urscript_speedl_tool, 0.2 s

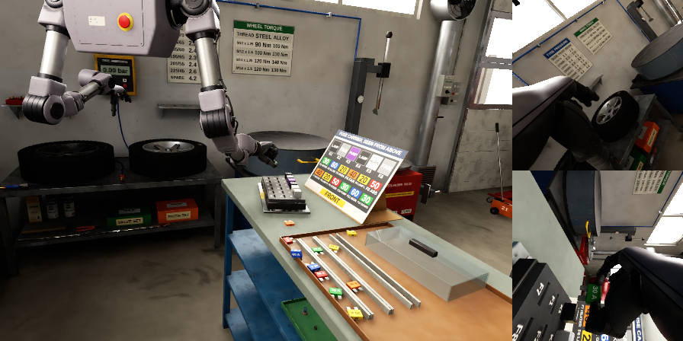R 115 393 1392, 81 59 3, 9 -18 98, 14, tips 15 26 109, 22 64 110, 5 45 63, -12 43 56, -28 41 51. L -617 198 1541, 0 88 48, -25 46 -85, 96, tips 15 12 123, 26 -105 124, 5 -106 125, -16 -106 122, -40 -102 103. Base. Camera 508, 2 29 96, 100 -5 0

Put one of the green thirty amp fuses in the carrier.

speedl(in_tool([-0.021, -0.040, 0.030, -0.25, -0.50, -0.15]), a=5) # right
rq_move(255) # right
set_thumb([0.001, -0.007, 0.005]) # right
set_index([0.000, 0.005, 0.005]) # right
set_middle([0.000, 0.000, 0.000]) # right
set_ring([0.000, 0.000, 0.000]) # right
set_little([0.000, 0.000, 0.000]) # right
speedl(in_tool([0.000, 0.000, 0.000, 0.00, 0.00, 0.00]), a=5) # left
rq_move(0) # left
set_thumb([0.000, 0.000, 0.000]) # left
set_index([0.000, 0.000, 0.000]) # left
set_middle([0.000, 0.000, 0.000]) # left
set_ring([0.000, 0.000, 0.000]) # left
set_little([0.000, 0.000, 0.000]) # left
set_base([0.000, 0.000, 0.00])
